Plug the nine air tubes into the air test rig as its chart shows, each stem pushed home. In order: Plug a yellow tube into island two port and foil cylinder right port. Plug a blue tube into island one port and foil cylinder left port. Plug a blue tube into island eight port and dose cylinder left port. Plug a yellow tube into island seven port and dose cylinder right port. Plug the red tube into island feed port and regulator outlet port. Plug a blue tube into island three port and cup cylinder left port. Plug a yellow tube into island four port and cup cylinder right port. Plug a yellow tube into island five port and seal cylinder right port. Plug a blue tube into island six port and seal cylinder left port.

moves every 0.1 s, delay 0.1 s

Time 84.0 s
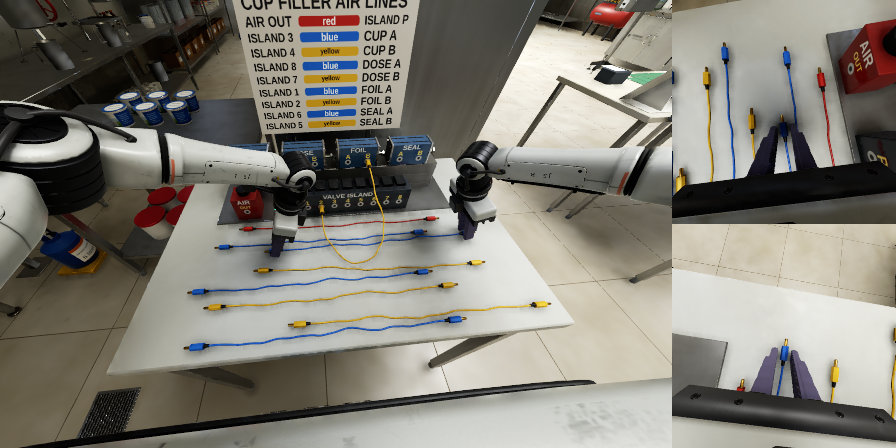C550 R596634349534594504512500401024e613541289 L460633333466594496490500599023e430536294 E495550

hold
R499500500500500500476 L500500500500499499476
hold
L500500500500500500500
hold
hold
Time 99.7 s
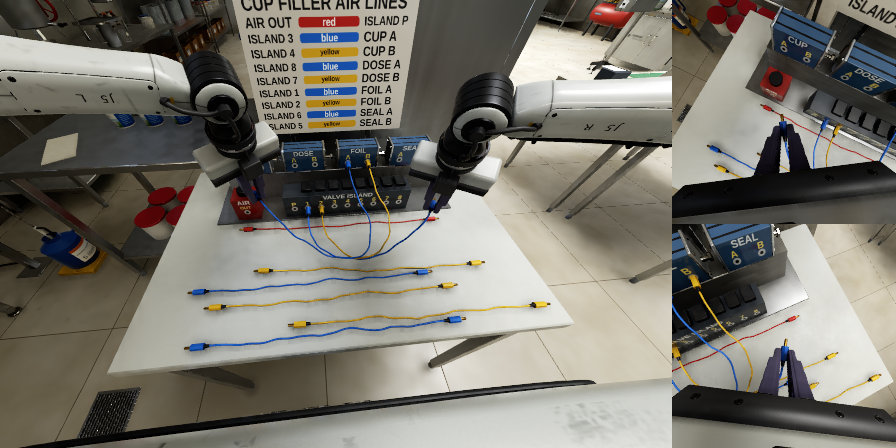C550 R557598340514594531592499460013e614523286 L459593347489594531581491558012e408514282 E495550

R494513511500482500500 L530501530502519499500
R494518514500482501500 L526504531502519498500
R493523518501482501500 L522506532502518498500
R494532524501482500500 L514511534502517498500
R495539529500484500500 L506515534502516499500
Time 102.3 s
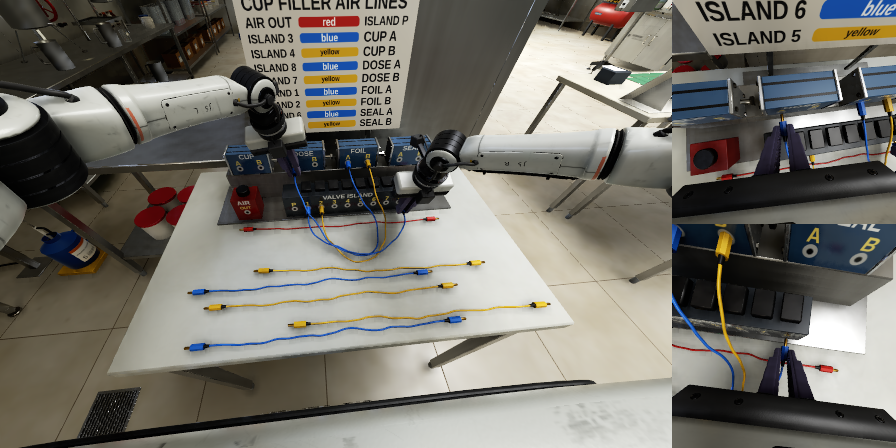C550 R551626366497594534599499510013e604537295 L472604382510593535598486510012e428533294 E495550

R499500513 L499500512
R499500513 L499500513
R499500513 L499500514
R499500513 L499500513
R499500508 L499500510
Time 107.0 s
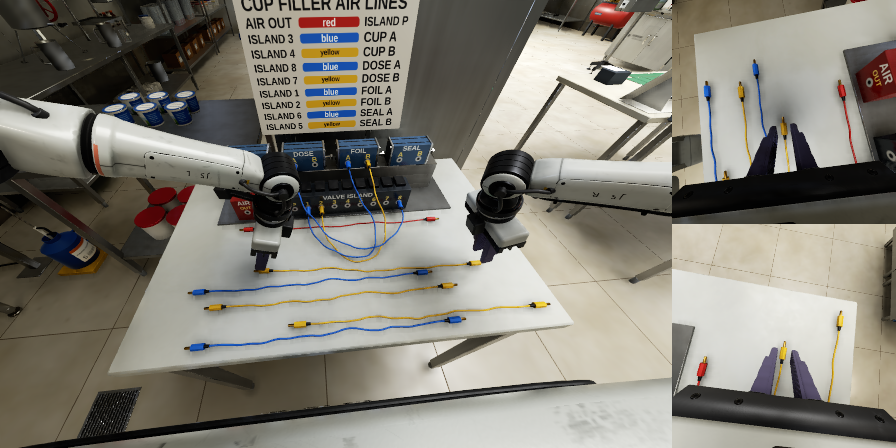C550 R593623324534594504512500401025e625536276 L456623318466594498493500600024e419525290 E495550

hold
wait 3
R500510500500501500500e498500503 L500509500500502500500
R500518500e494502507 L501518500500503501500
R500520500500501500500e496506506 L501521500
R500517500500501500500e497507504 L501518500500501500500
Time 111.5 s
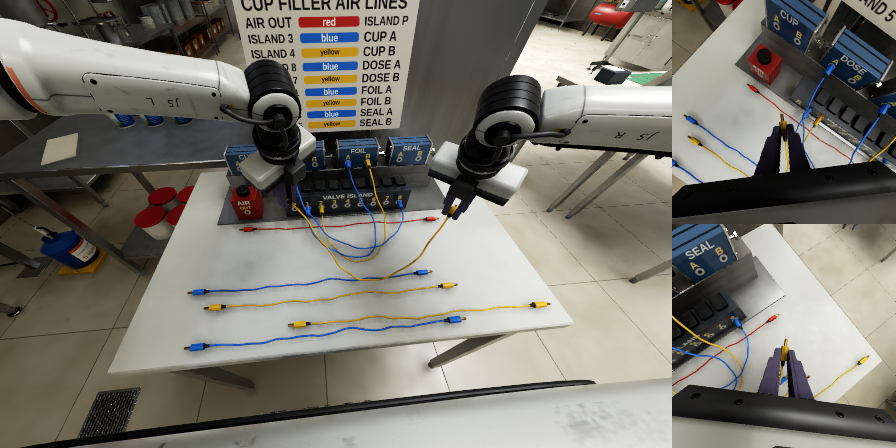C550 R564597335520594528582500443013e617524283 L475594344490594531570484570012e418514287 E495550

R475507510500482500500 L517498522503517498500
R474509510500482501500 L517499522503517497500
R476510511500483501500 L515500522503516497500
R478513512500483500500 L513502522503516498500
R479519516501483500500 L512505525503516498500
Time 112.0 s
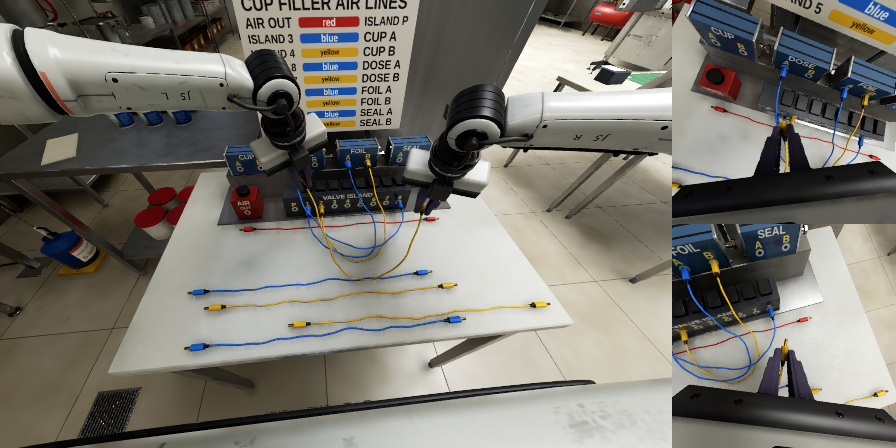C550 R551602341509594532596500474013e611526289 L484594356505593537587478543012e420519289 E495550

R481525521501483501500e489509510 L511508529503516497500
R486532525500484501500 L507511531503515497500
R491537527500486500500 L502513530503514498500
R495535526501488500500 L500513526502511499500
R497528522501491501500 L500513521502508499500
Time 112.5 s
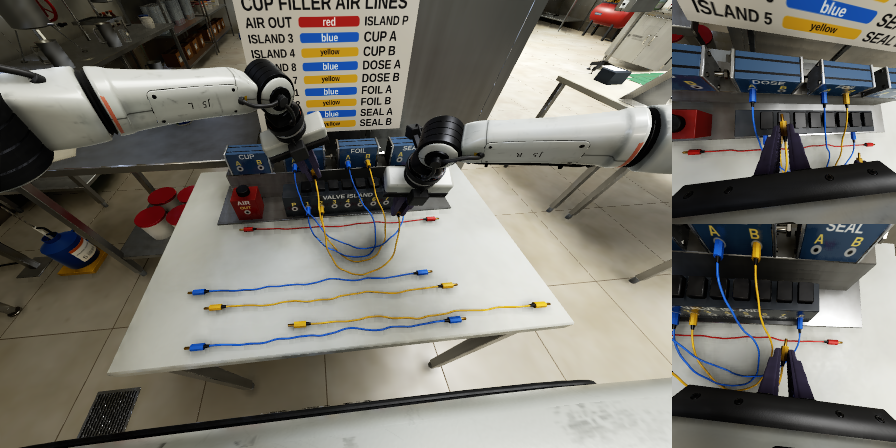C550 R542618354499594533600499504013e604534295 L487599372519591537595473516012e425530292 E495550

R499519517501495501500 L500511517502505499500
R499513513 L499510514
R499507508 L498506508
hold
hold
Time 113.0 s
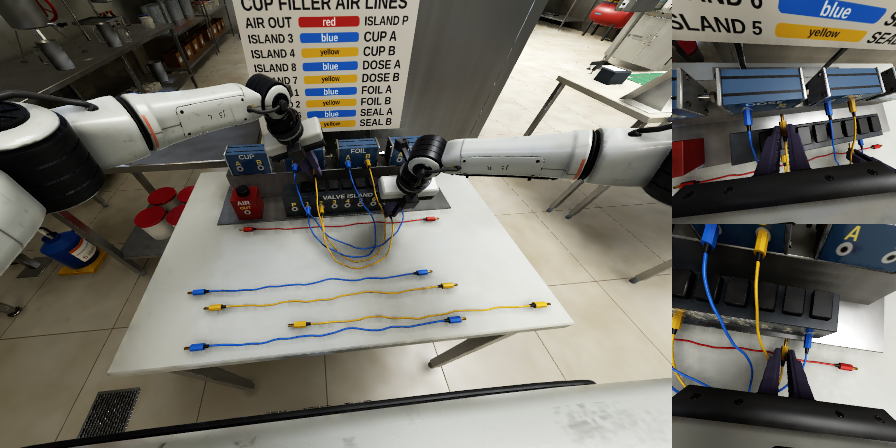C550 R541626361496594534599500510013e601538297 L487605380523590537596472510012e428535294 E495550

hold
L500500500
hold
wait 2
R500500504 L500500504
R500500507 L499500508
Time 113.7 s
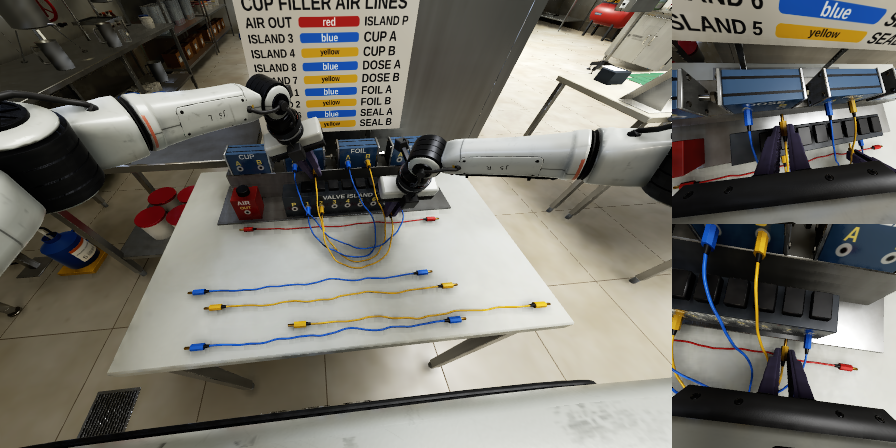C550 R541626362496594534599500510013e601538297 L487604380522590537596472510012e429535294 E495550

R499500509 L499500510
R499500511 L499500512
R498500511 L499500512
R499500512 L499500513
R499500513 L499500514
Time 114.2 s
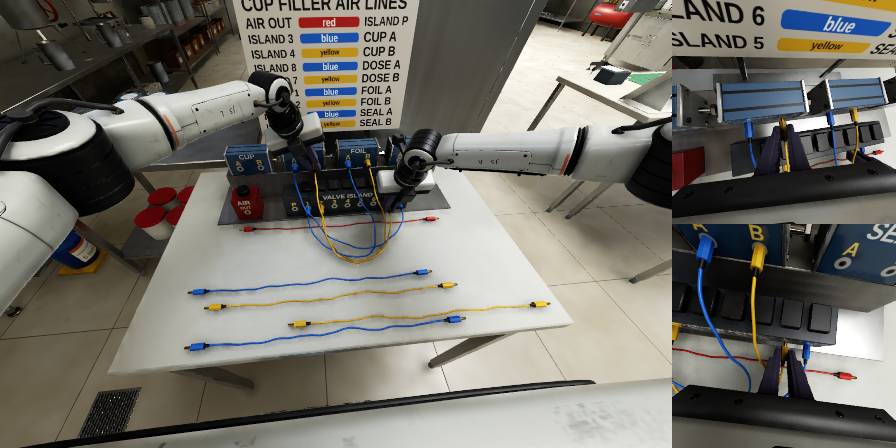C549 R541626367496594533599500510013e598539300 L486604386523591536596472510012e436538296 E495550

R499500513501500500500 L498500514
R499500513 L499500513
R499500508 L499500510
R500500503 L499500505
R500500499 L500500500
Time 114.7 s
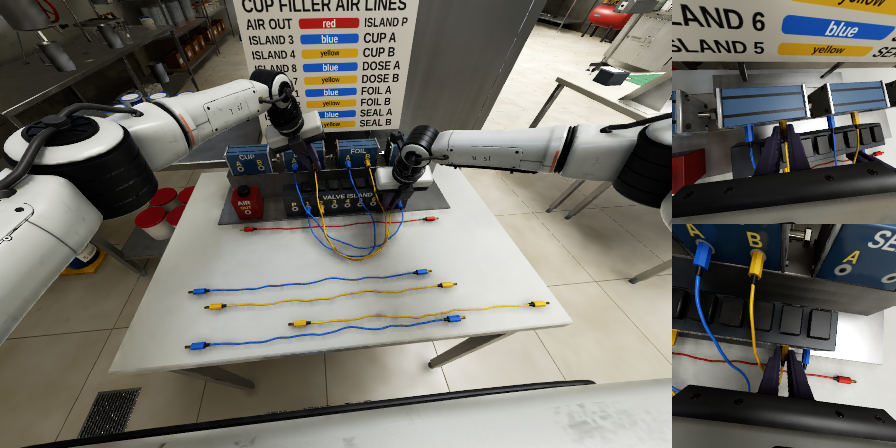C549 R541626369497594533600500510013e597539300 L486604387522591536596473510012e438538296 E495550

R500500498 L500500499
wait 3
R500499498
L500499499
L500499498
hold
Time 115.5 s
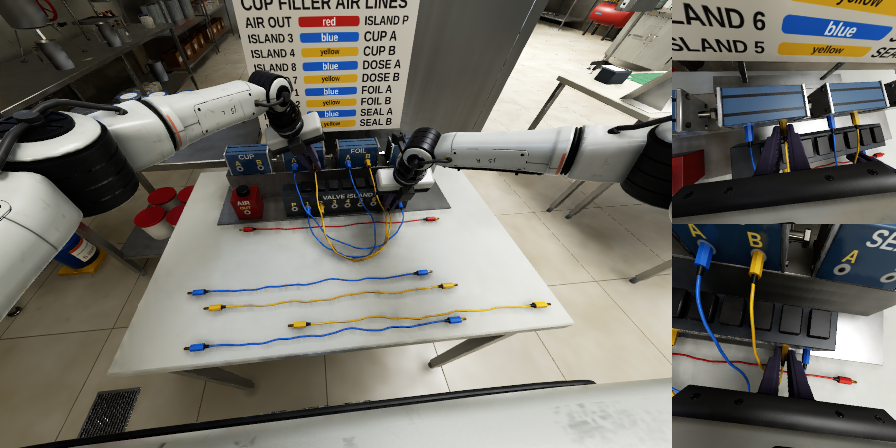C550 R541626368496594534599500510013e598539299 L486604386522590537596472510012e435537295 E495550

hold
R500499498500500500515 L500499498499500500515
R500499498500500500512 L500499498499500500512
hold
hold
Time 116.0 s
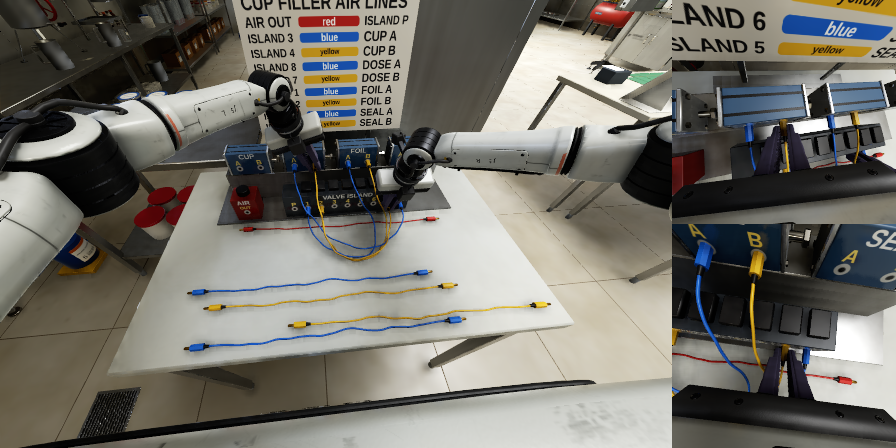C550 R541626368496594535599500510013e598539299 L486604386522590537596472510012e436537295 E495550

hold
hold
R501498499 L500500500
R501486495 L498494497
R502472490 L496487494
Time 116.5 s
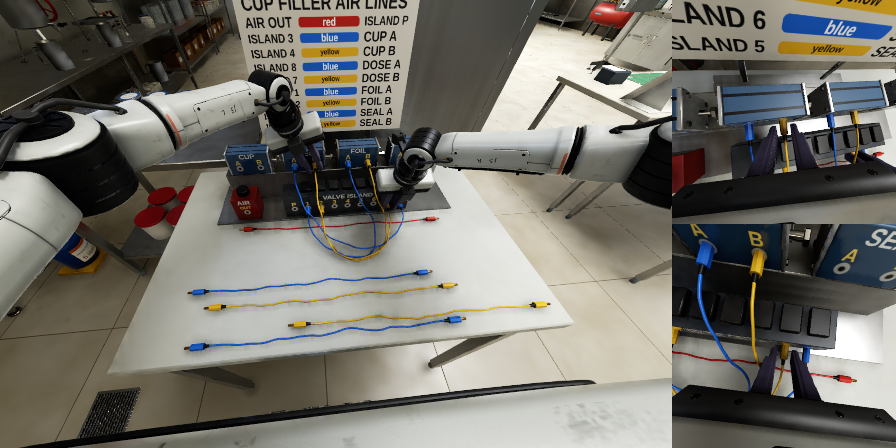C550 R541625367496594534599500510025e599537298 L486604385522590537596472510024e434536295 E495550

R505465487499501500500e512479492 L491484491500498501500
R509466488499503500500 L487485488499495501500
R509478493500508500500 L483490487498490501500
R507492498500511500500 L480496488497485502500
R506498500499512500500 L479501488497482502500
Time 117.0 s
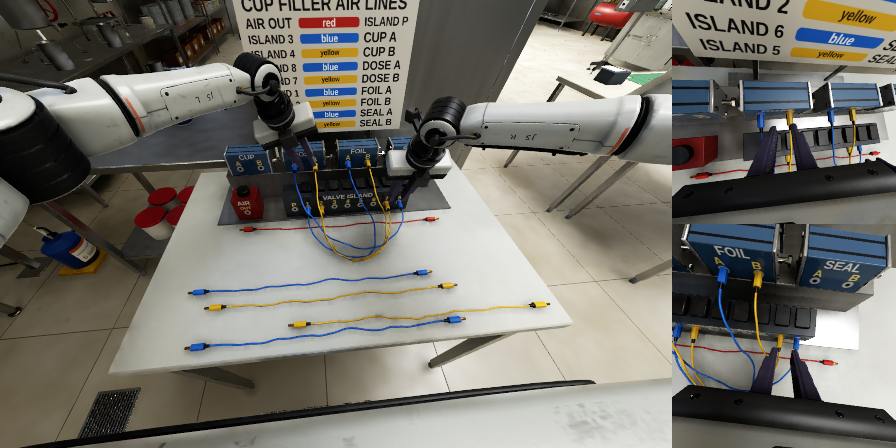C550 R544610362499594535600500502025e604530295 L479597380516591538594474522024e425529293 E495550

R507498501499513499500 L477502487497481502500
R508498501500513499500 L476502486497482502500
R508499500500512500500 L476502486497482502500
R509500500500512500500 L476502486496482503500e496488496
R509501501500512500500 L477502486496482503500e497489496
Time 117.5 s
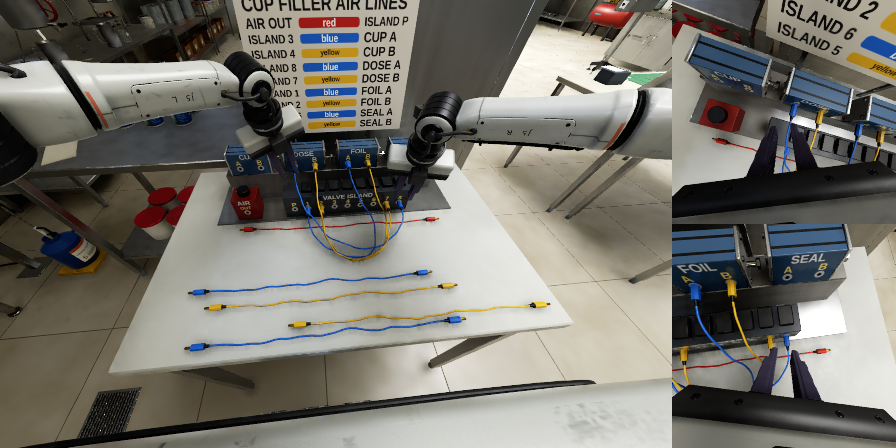C550 R549609362508594533597500478025e602529296 L467598372500593536581480554024e420524290 E495550

R509501501500512500500 L477502485497482503500
R509501500500512500500 L477502485497482502500
R509502500500512500500 L477502486497482502500
R510503500500513500500 L477503485497482503500
R509503501500513500500 L479504486496481503500
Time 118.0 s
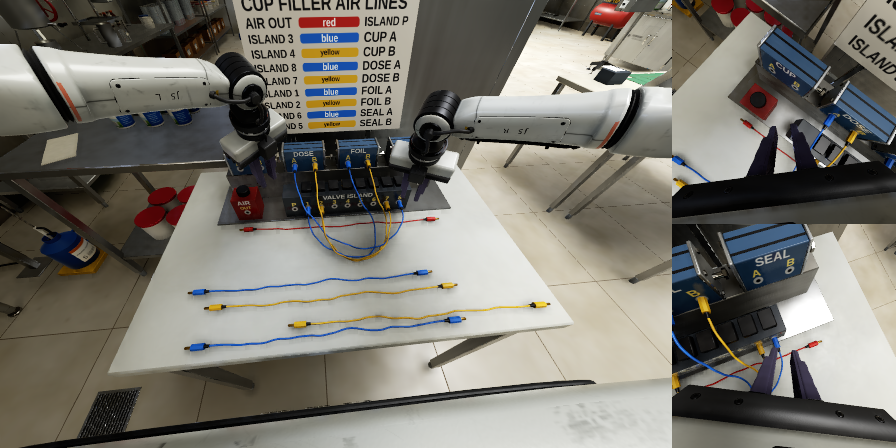C550 R554610362515594530589500455025e601530297 L454599364484595527558487580024e417521289 E495550

R509503501500512500500 L480506487496482502500
R510503500500512500500 L483508488497483502500
R510504500500514500500 L485510489498484502500
R511506500500516500500 L488512491498486502500
R513507501500517499500 L489513493498489502500
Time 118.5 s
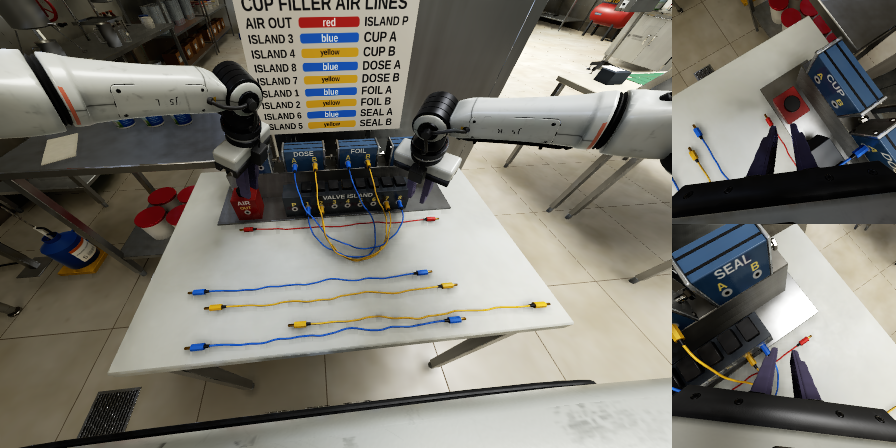C550 R559612363522594525575500433025e599531298 L444603357473595515529493595024e417523289 E495550

R514508501500518499500 L492514494498491501500
R513509500500519500500 L493515494498491501500
R513510500500519500500 L495517495498490502500
R513510500500518500500 L496518497499490502500
R513511500500518500500 L496519497499491501500
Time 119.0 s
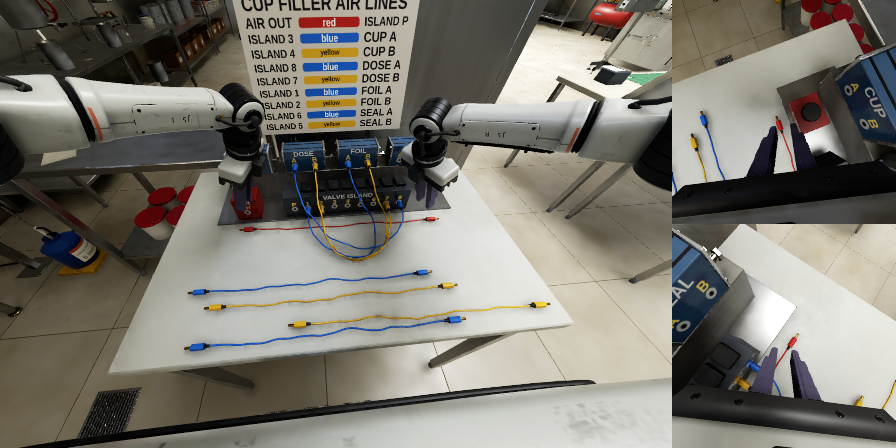C550 R567617363530594516546500411025e596534300 L440612354468595506510497599024e420528291 E495550

R513511499500518500500 L496518496499491501500
R512510500501517500500e493503504 L497518496498491501500
R511509500501515500500e495504503 L497516497499492501500
R508506500500511500500e496505502 L497512498499494501500
R505505500500508500500 L498508499500496500500
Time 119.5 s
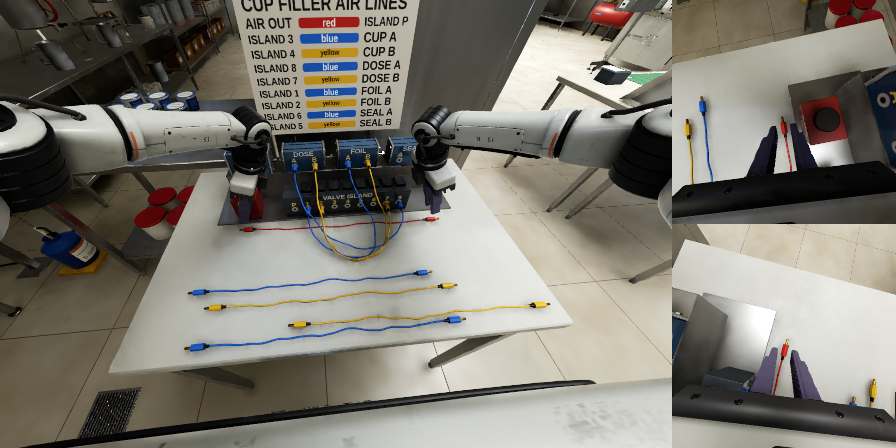C550 R574623363534594505516500401025e593538301 L438622352466594498493500600024e424535293 E495550

L499504500500498500500
hold
hold
hold
hold
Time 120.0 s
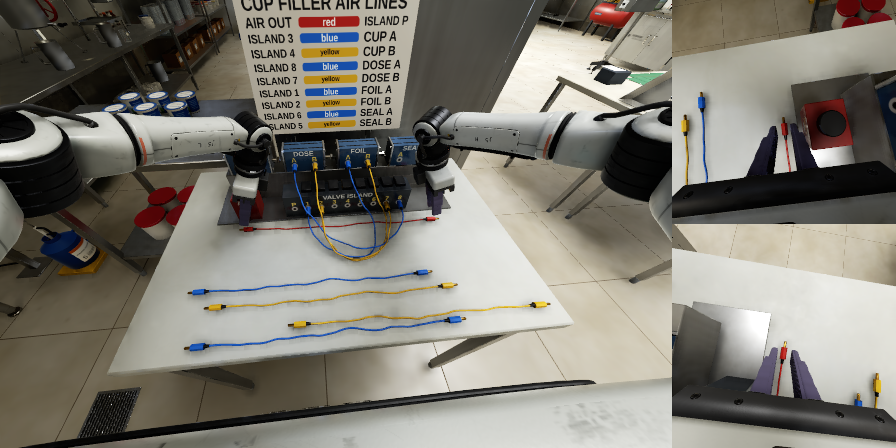C550 R574623363534594504511500401025e593538301 L437623352466594497490500600024e424535293 E495550

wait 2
R500509499500502500500 L501509499
R500518499500503500500 L501518499
R500521500500502500500 L501520499500501500500
R500518500500501500500 L501517500
R500515500 L501515500
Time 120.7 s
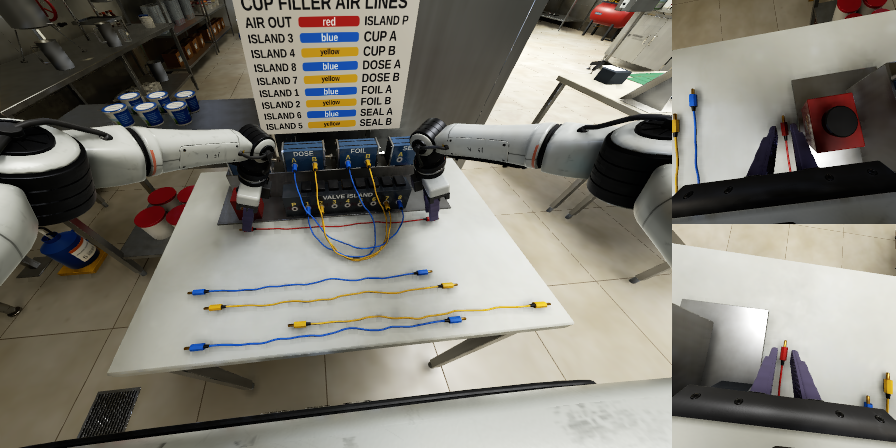C550 R574631362534594502508500400025e591542302 L438631351466594497491500600024e425540293 E495550

R500512500 L500512500
L500507500
R500501500
hold
R500500500500500500476 L500500500500500500476
hold
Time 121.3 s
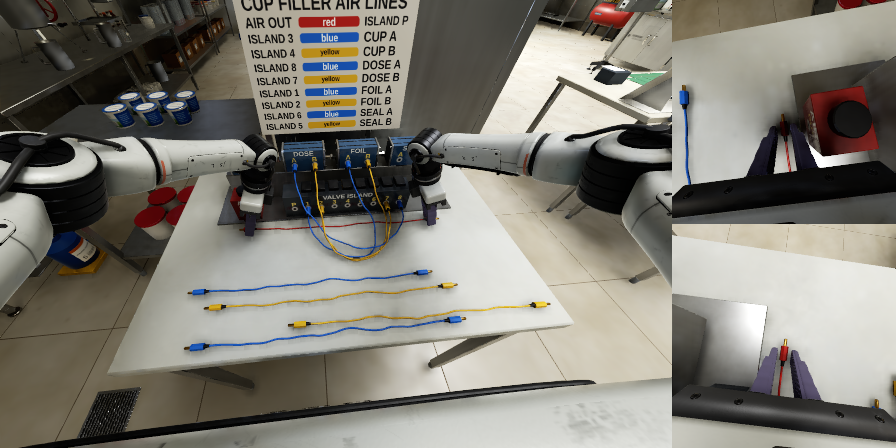C550 R574634362534594503508500400025e590544302 L438634351466594497491500600024e426542293 E495550

hold
hold
hold
hold
hold
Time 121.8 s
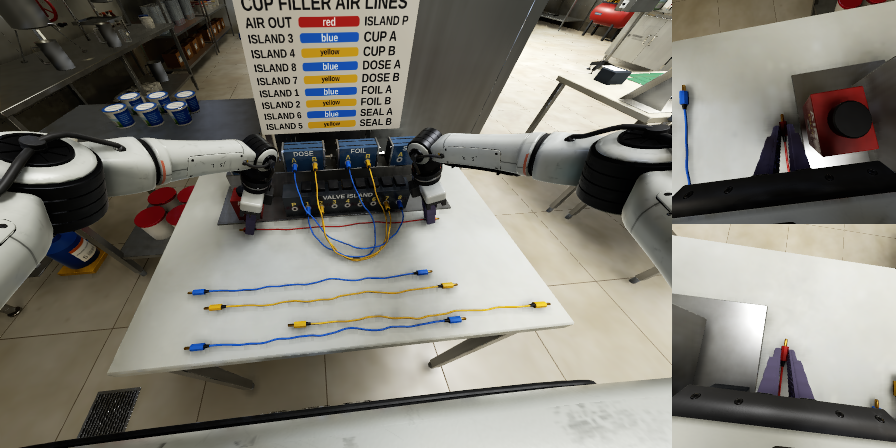C550 R574634362534594503508500400013e590544302 L438634351466594497491500600012e426542293 E495550

hold
hold
hold
L500500501
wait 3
R499490494501497501500 L503490494501503500500
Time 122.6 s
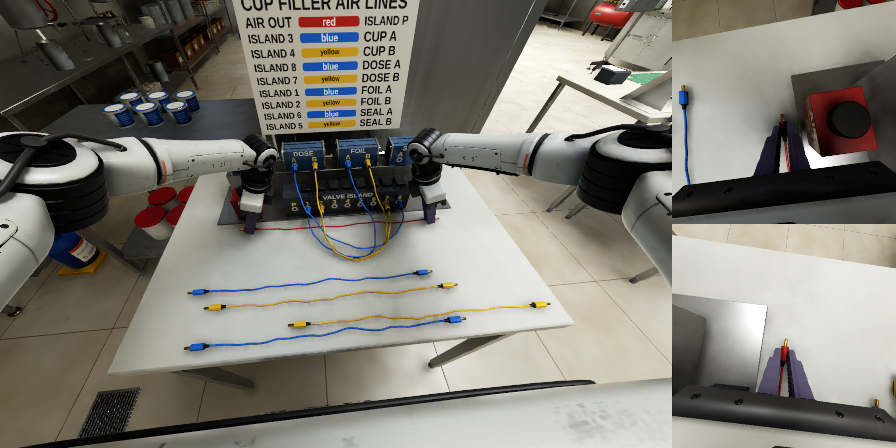C550 R574634362534594503508500400013e590544302 L438634352466594497491500600012e426542293 E495550

R497480487501493501500 L506480487501507499500
R496474475502489502500 L508474476502511498500
R496474465502486503500 L510474467502514498500e469466487
R496475464501484503500 L510475465501516498500e474468486
R495477468501484503500 L509476468501515498500e478475486
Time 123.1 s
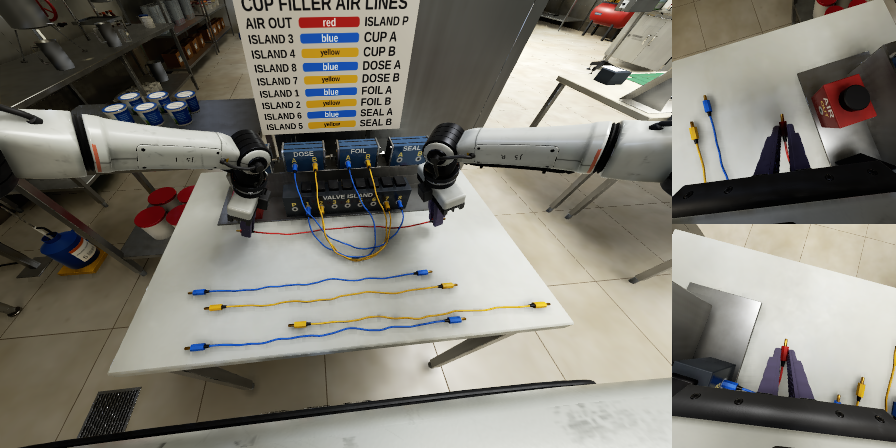C550 R572622349528595514530505405013e608534293 L443622338469595509514495599012e412526288 E495550

R491479473501486503500 L507479475501513498500
R489480479501489502500 L504480480500511499500
R489485487500492501500 L501484488500508499500
R490490495500494501500 L499490496500506499500
R494495499 L499496499
